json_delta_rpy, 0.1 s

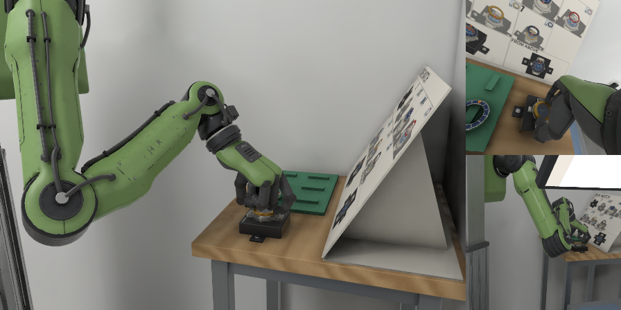R 377 -329 30, 11 6 -99, 49 -87 0, 22, tips 17 21 106, 17 72 108, 6 45 63, -10 43 56. Base. Camera 58 -939 331, 38 89 -27, 92 -40 -3

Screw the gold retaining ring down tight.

{"arm": {"rotation": {"roll": -0.2, "pitch": 0.4, "yaw": 0.7}, "grip": 0.07, "thumb": {"thumb_x": 0.6, "thumb_y": -2.9, "thumb_z": 0.6}, "index": {"index_x": -0.8, "index_y": 3.2, "index_z": 1.0}}}
